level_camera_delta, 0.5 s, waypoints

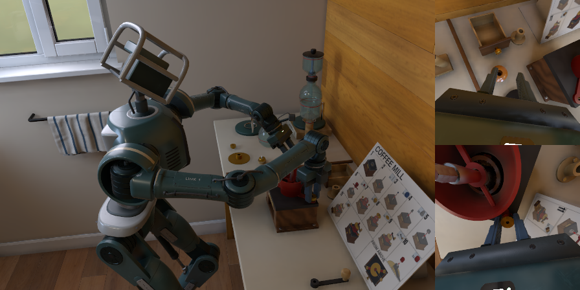R 265 816 1046, 1 100 0, 83 -1 55, 26. L 248 820 1310, 54 77 -34, -52 -1 -86, 40. Base. Camera 933, -3 50 87, 100 6 0

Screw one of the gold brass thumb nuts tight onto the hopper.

R500500499500549500490 L500500500 B500501500
